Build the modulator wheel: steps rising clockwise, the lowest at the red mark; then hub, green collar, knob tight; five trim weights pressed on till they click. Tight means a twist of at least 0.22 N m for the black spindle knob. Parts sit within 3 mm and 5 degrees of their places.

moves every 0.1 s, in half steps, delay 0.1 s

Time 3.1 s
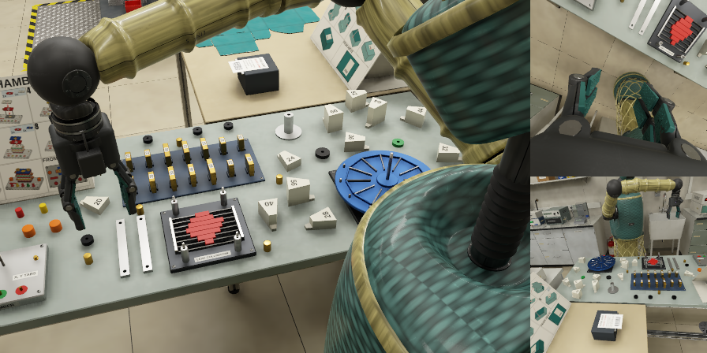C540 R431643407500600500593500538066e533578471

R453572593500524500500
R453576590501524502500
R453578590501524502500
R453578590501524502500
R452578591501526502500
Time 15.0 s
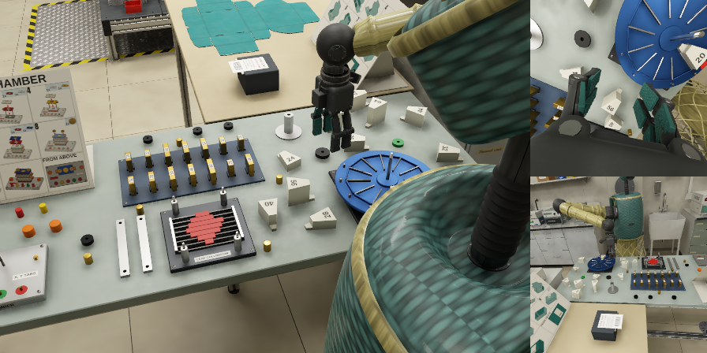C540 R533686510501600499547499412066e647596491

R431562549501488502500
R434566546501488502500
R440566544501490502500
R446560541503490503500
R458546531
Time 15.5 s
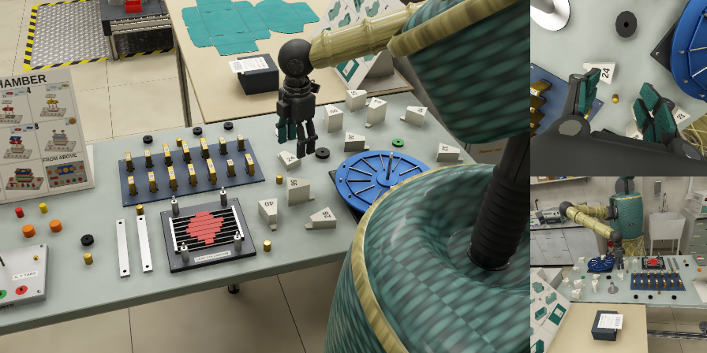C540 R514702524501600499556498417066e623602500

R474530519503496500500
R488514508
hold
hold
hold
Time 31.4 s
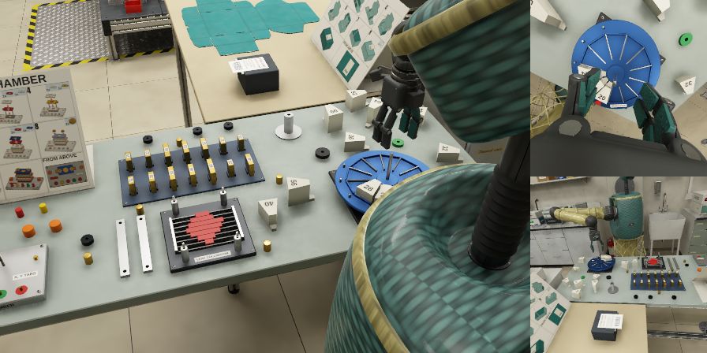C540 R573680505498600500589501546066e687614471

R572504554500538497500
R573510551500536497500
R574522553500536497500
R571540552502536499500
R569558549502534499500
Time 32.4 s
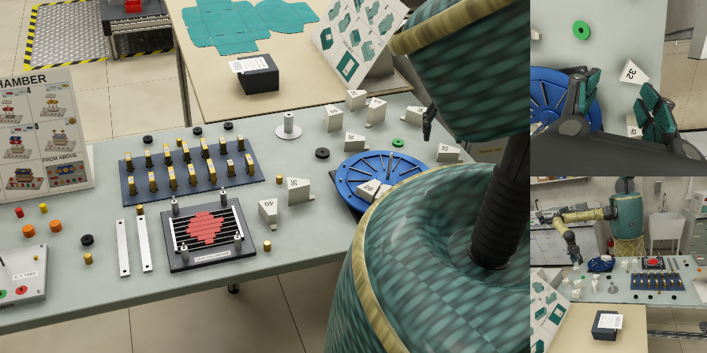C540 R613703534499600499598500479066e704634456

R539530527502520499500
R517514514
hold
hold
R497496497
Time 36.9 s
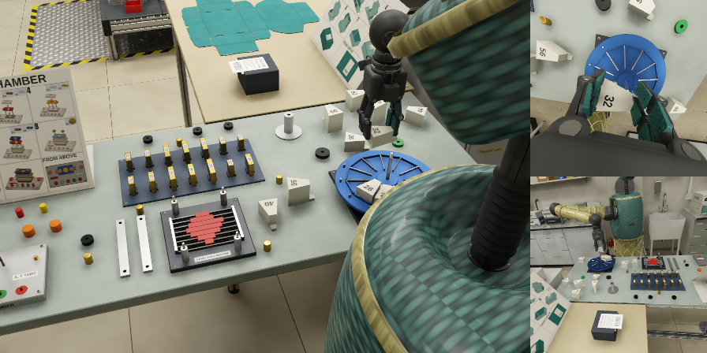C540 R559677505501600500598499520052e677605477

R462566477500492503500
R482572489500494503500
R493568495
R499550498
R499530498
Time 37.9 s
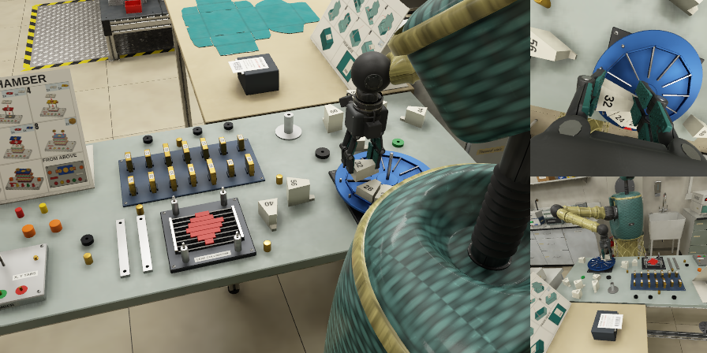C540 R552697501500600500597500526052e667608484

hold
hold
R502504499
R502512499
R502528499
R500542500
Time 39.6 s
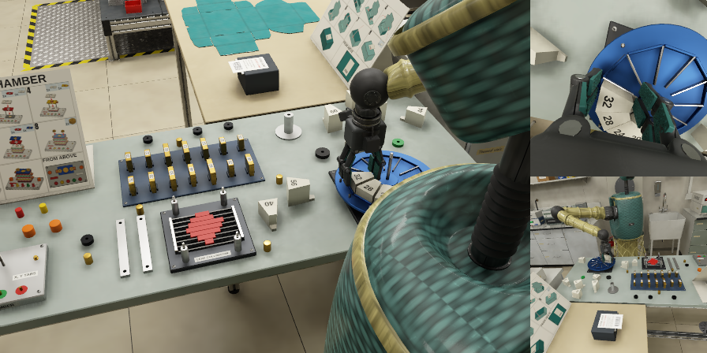C540 R553707501500600500597500526063e666610486

R499492498
R499484498
R498468501
R498450504500502500500
R502446517500506500503
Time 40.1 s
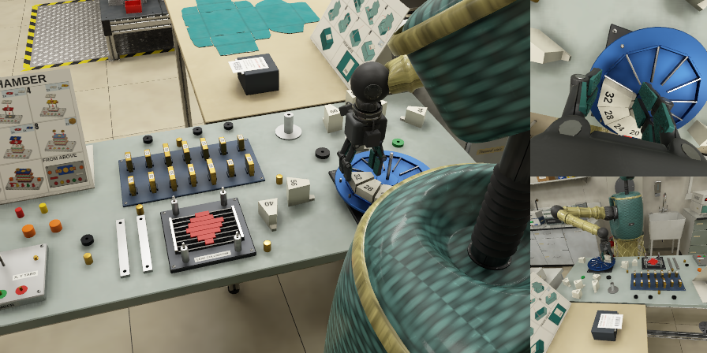C540 R553702501500600500597500526063e667609485

R503454537502510499500e506494495
R505470561500514497500
R508488583499520498500
R510498594500524500500
R510502597500524500500
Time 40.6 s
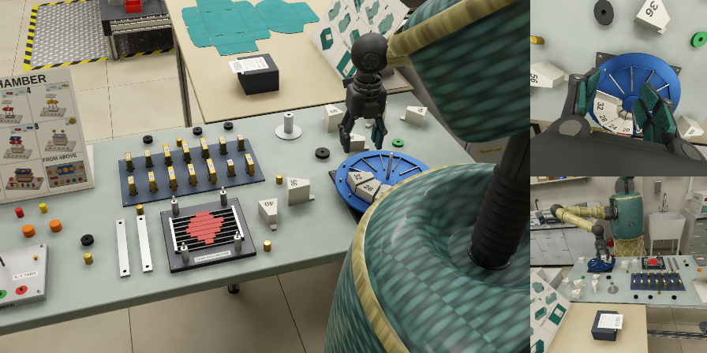C540 R554693519500600499600500510066e666607485

R511510599502524499500
R511524596502526499500
R509538590503524500500
R509552582503520500500
R508550564503516500500
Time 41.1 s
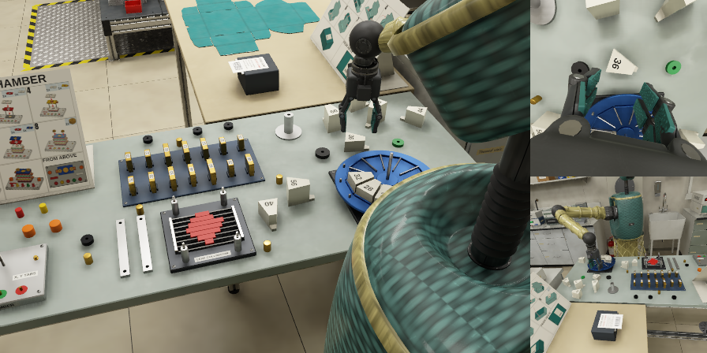C540 R557699543500600499599500489066e660608488

R504536541503510500500
R501518520503506500500
hold
R499500498
hold
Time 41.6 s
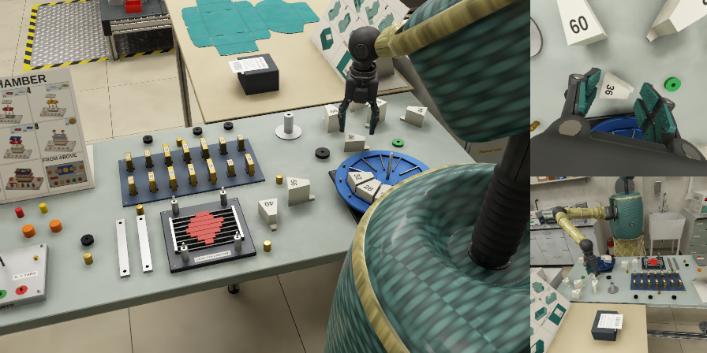C540 R558706551500600500598500482066e656611491

hold
hold
hold
R498514501
R497528505
R497538503500498500500
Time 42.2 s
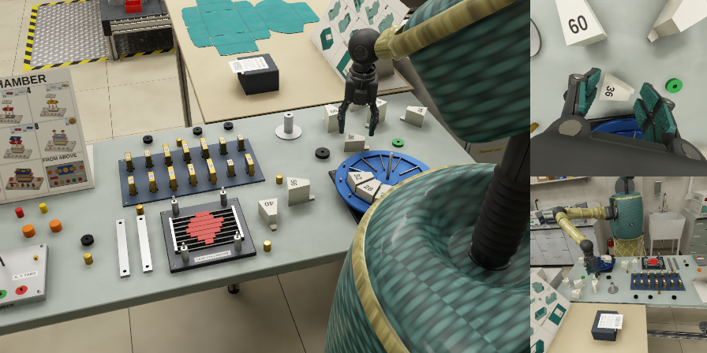C540 R558709552500600500598500482066e655612492

R498536501
R500524500500500500500
R500510497
hold
hold
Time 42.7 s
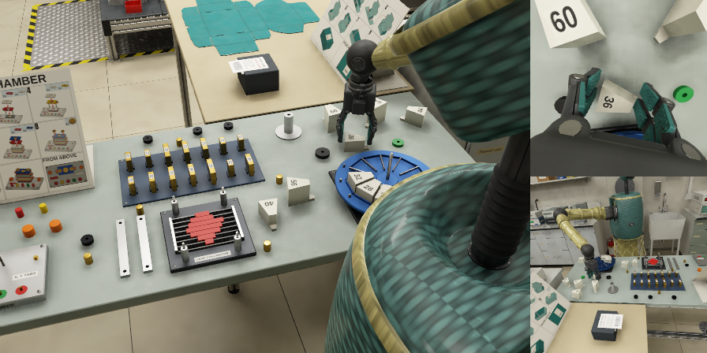C540 R557715552500600500599500483066e653614493

R500498500500500500476
hold
hold
hold
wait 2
R499490498
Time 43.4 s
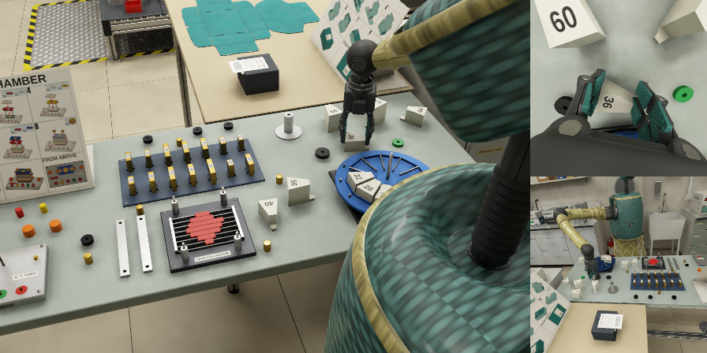C540 R558715552500600500599500483052e653614493

R497478497
R498456491
R498438483
R496430461500502500500
R494434437499504498500e528484481
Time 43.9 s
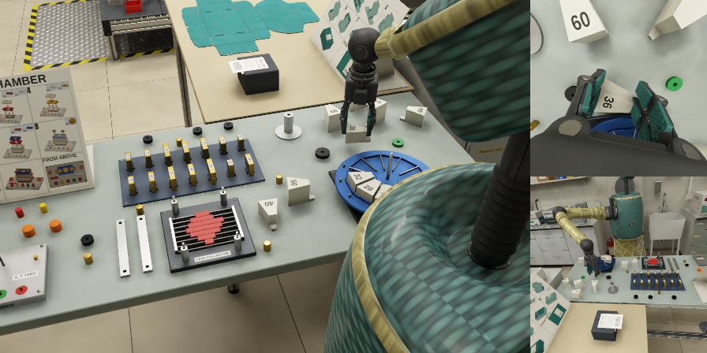C540 R557704549500600500598500483052e656610491

R492450420499506498500
R492468407500506500500
R492486402500506500500
R492496402497506500500
R491500410497506500500
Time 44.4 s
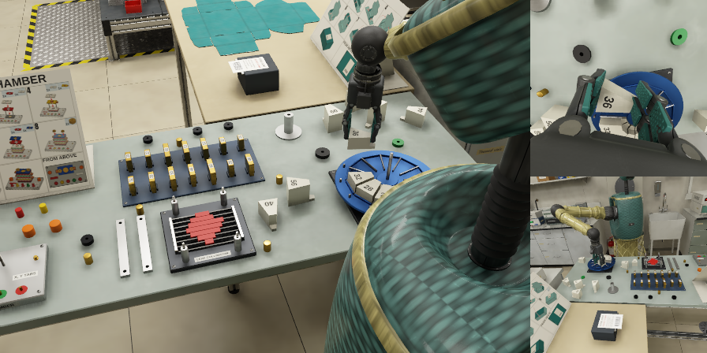C540 R555695523500600501597500477052e666607485

R493500421
R495500441497502500500
R497500466497502500500
R497500484
hold
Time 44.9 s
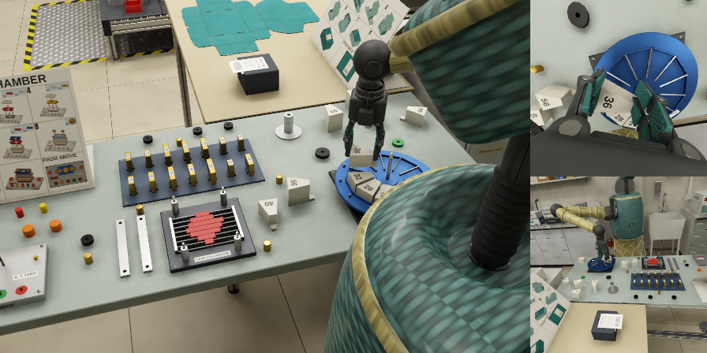C540 R555695510500600500597500474052e668606483

hold
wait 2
R500504500
R500512500501500502500
R500532500
R502548499
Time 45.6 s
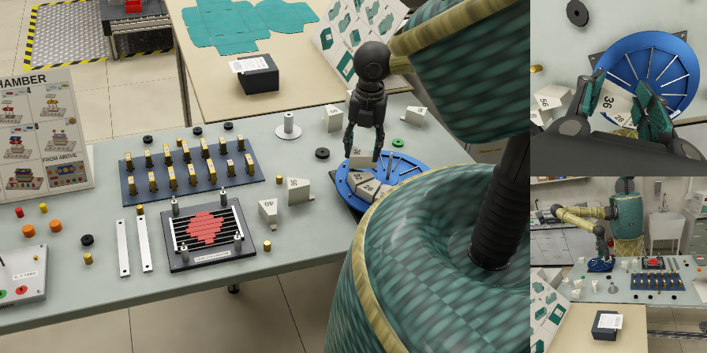C540 R555696510500600500597500474052e668607484

R499542498
R499524498
R499510498
R500506500
R500502500
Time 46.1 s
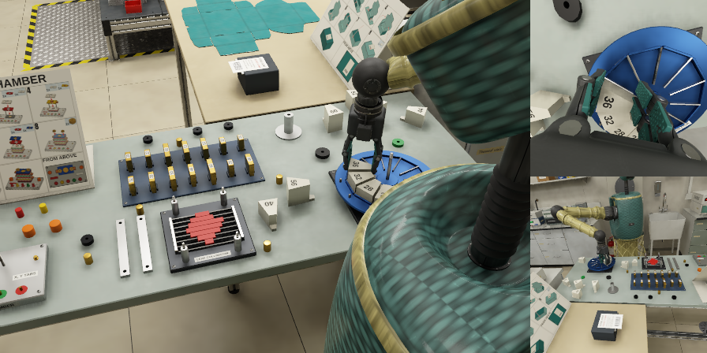C540 R555705510499600500597501474052e666609485

hold
hold
R500502500501500502511
hold
hold
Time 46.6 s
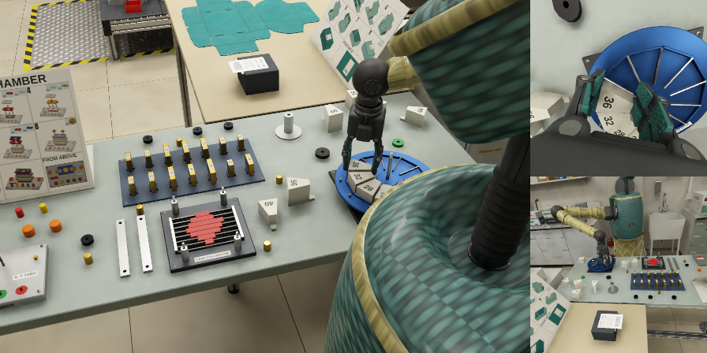C540 R555706510499600500597501474061e666609485

R499498498
R499492498
R499482498
R499472498
R497464497502502499500
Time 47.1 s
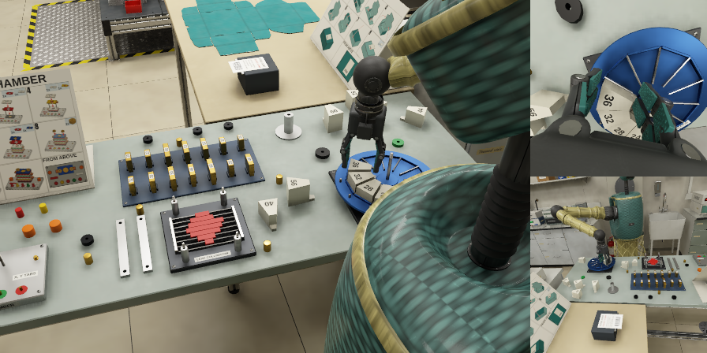C540 R555703510499600500597501474063e667609485

R485470492500508497503
R465486480499520498500e470488515
R440496467500536500500
R417500452500550500500
R402498444500558500500
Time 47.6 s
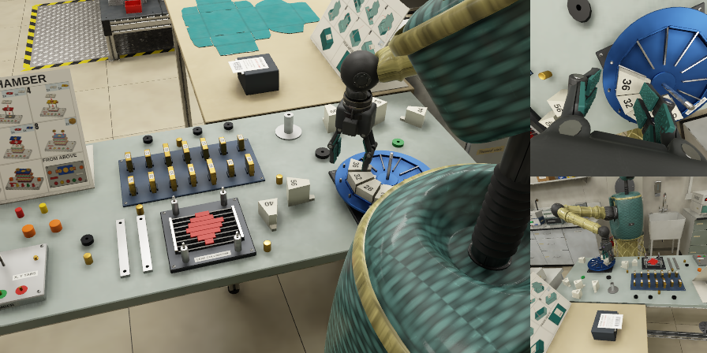C540 R545699504500600501589501455066e661605487

R395498439500562500500
R395498439500564500500
R395500439500566500500e383472526
R398510443498562501500
R406524446498558501500
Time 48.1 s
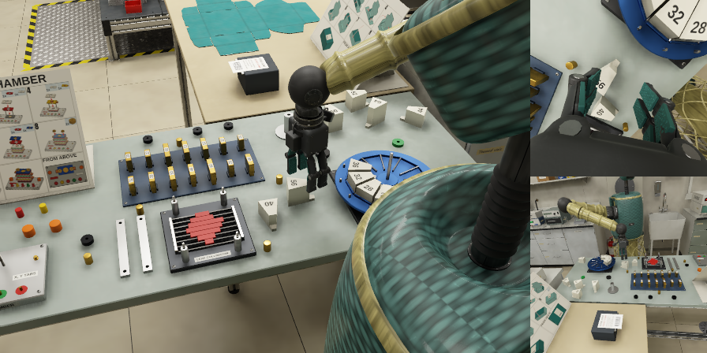C540 R517699488501600500547500412066e630594496

R428528459501546502500
R454524474501528502500
R475516487500514503500
R490508495
R499502498498502501500
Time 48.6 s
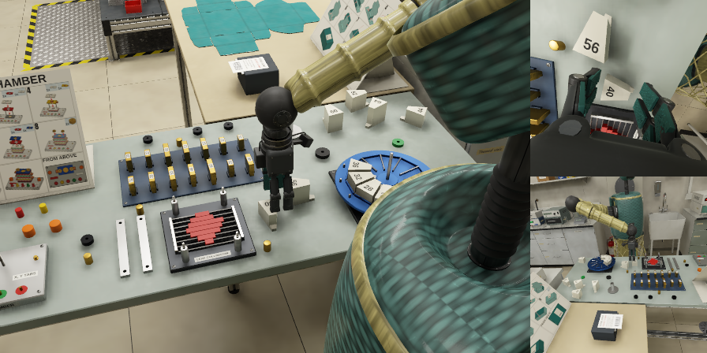C540 R502705479500600500519500402066e608593499

hold
R500500500
hold
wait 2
R499514498500496500500
R498528501500494500500
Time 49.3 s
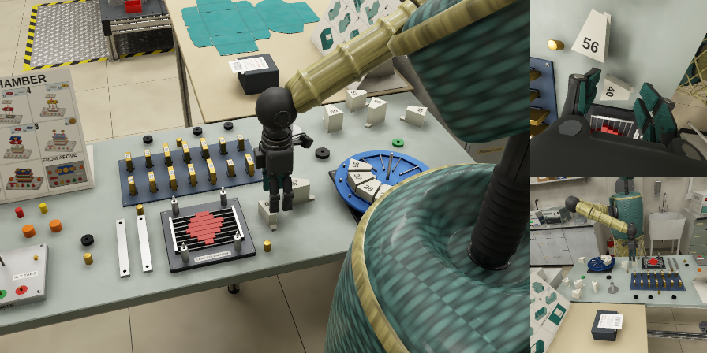C540 R502705479500600500519500402066e608593499

R498538501500494500500
R500536500
R502526499
R499512498
hold
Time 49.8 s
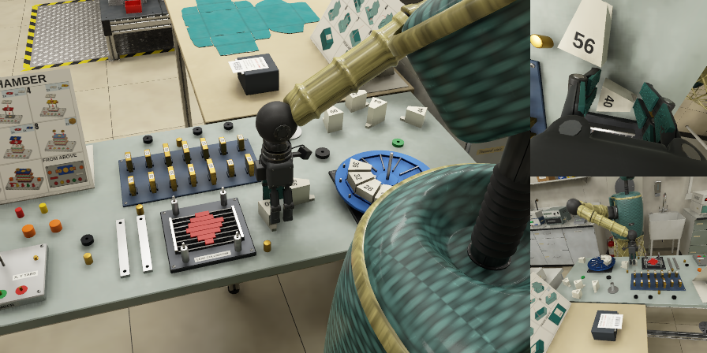C540 R502714480500600499522499402066e605597500

hold
R500498500500500500476
hold
R500500500
hold
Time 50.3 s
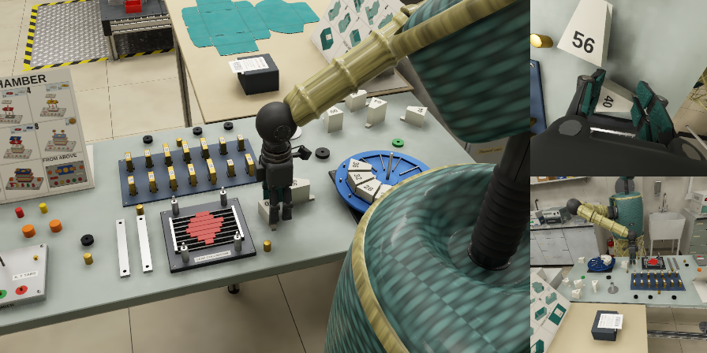C540 R502714480500600499522499402052e605597500

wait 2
R499492498
R500480500
R503458500
R508440503500498500500
R522428513500494500500
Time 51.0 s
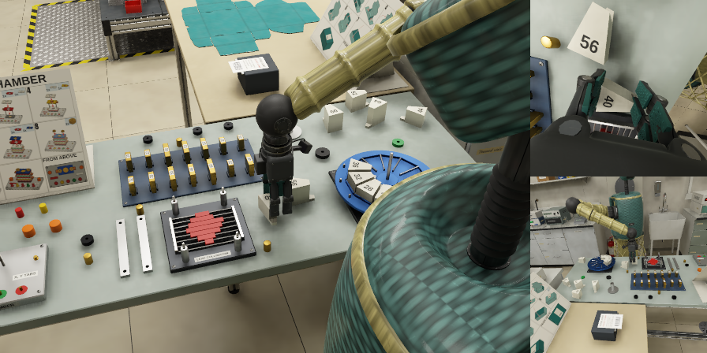C540 R502708480500600500522500402052e607595499

R535422523500490500500
R551428532500486500500e582486482
R565440539500482500500e592498482
R574458547499480498500e595508482
R580472550500478497500
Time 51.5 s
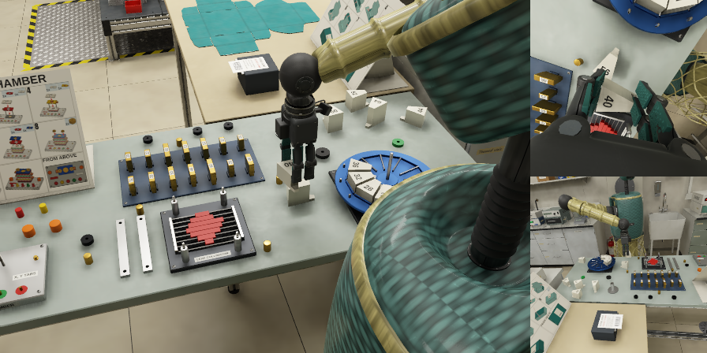C540 R516689488499600500535500406052e627590495

R583488550500476497500
R583496550500476500500
R583500550500478500500
R583502550500478497500
R580502550500478497500
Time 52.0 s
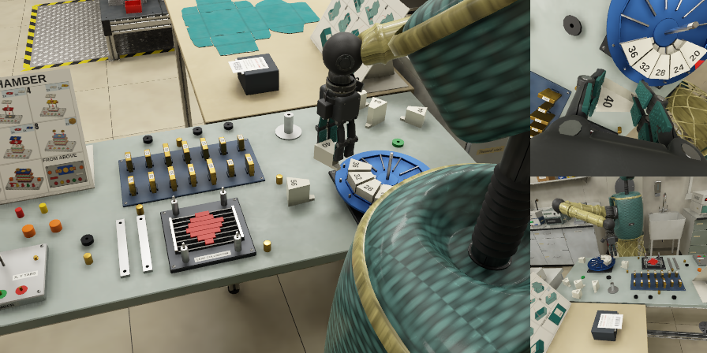C540 R539686502499600500554500416052e652596489

R577504550502478499500
R573516545502480499500
R565528539500482500500e550542481
R545530528500486500500
R526524515502492499500
